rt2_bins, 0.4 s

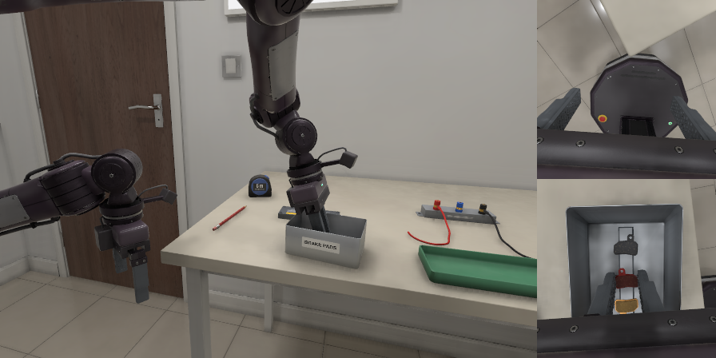R 606 -115 786, 15 -28 -95, -88 -48 0, 26. L 294 88 723, 0 0 -100, 0 -100 0, 110. Camera 163 -444 1044, 64 72 -25, 75 -66 1

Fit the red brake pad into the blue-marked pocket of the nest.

0 130 129 170 128 128 155 220 128 128 128 128 128 128 0
